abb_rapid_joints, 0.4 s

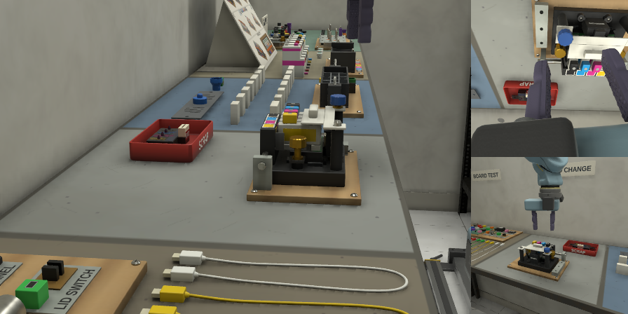R joints -2 -5 -11 116 -24 82 133, 375 -56 1048, 0 0 -100, -25 97 0, 45. Torso joints 400. Base. Camera 406 961 1141, 13 -95 -27, -99 -14 -1
MoveAbsJ [-1.6,-5.1,-10.7,115.7,-24.4,81.9,133.1], vmax, fine, tool0;
g_MoveTo 45.0;
Set_torso [399.6];
Set_base [0.0,0.0,0.0];

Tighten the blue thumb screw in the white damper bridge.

Stop;
